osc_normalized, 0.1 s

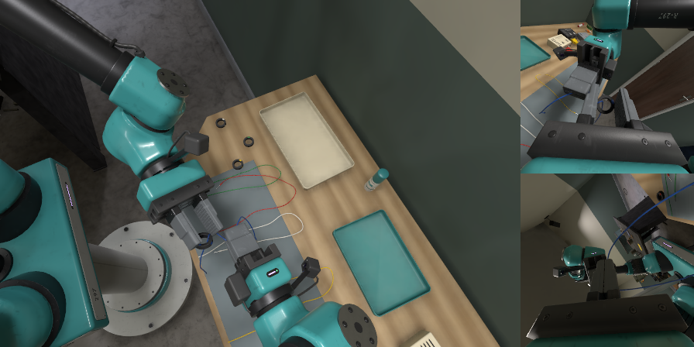R 525 -247 230, -5 99 -15, -38 -16 -91, 0. L 483 -228 265, 14 -97 -18, -88 -21 43, 28. Camera 528 -335 686, 16 34 -93, 89 -45 -1

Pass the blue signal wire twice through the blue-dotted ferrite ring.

[-0.001, -0.009, -0.004, 0.000, 0.000, 0.000, 1.00, 0.000, 0.000, 0.000, 0.000, 0.000, 0.000, 0.98]
